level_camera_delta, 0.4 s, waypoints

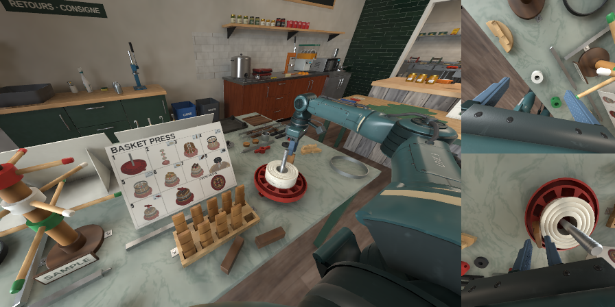R 268 369 560, 0 100 1, -65 0 -76, 26. L -501 276 -24, 1 100 0, 29 0 96, 110. Base. Camera 530, 0 57 82, 100 0 0

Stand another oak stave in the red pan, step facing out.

R476436483499449500500
